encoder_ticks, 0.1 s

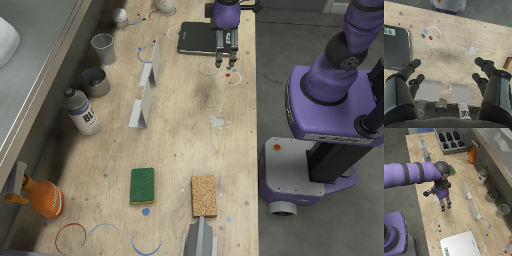R joints -2 2 9 106 0 71 -90, 433 70 1108, 1 0 -100, -19 98 0, 105, tips 18 -61 147, 18 60 147, -18 60 147, -18 -60 147. Torso joints 512. Camera 447 682 1665, 6 -52 -85, -99 -11 -1
2031,2073,2154,3260,2045,2853,1021,105,18,-61,147,18,60,147,-18,60,147,-18,-60,147,512

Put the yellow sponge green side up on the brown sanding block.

1999,2122,2185,3219,2038,2839,982,96,18,-56,147,18,56,147,-18,56,147,-18,-56,147,512
